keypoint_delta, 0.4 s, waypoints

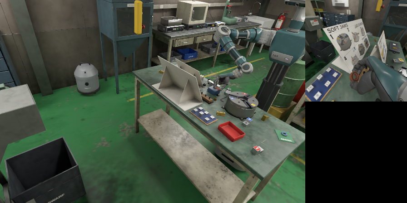R 508 639 1113, -37 85 -38, -71 1 71, 26, tips 15 26 124, 25 66 125, 6 67 125, -10 43 56, -22 42 51. Base. Camera 1618, 3 58 82, 100 -6 0

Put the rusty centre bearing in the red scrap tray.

R501499501489500510509500490t504534487i496480493m500484493r500500500l500500500 B533542620
